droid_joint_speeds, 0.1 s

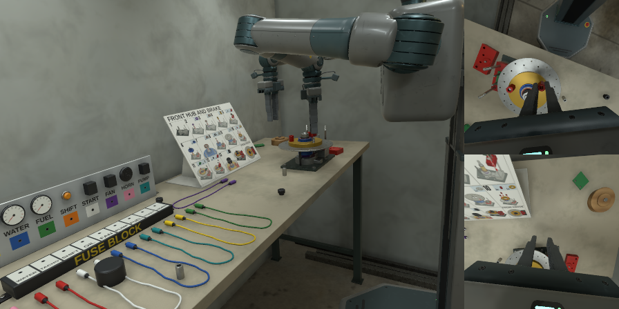R joints 101 53 -102 108 -85 85 77, 578 -309 184, 0 0 -100, -38 -92 0, 28. L joints 102 -10 -101 108 -83 74 134, 371 -176 152, 0 0 -100, -32 95 0, 18. Torso joints 709. Base. Camera 130 1095 394, 42 -88 -24, -91 -41 -9

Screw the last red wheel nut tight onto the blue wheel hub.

[0.00, 0.00, 0.00, 0.00, 0.00, 0.00, 0.00, 0.78, -0.07, -0.01, -0.08, -0.01, -0.09, -0.05, 0.01, 1.00, 0.000, 0.000, 0.000, 0.00]
